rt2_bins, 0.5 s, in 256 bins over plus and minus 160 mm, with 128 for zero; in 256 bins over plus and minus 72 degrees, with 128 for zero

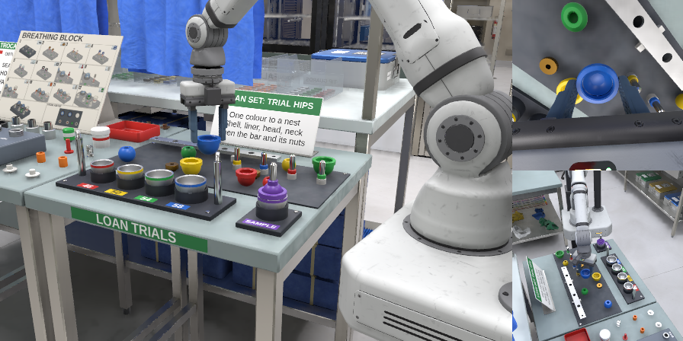R 617 -39 77, 0 0 -100, -51 -86 0, 54. Camera -105 752 359, 57 -76 -32, -80 -60 2

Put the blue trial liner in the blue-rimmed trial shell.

0 82 201 139 128 128 128 139
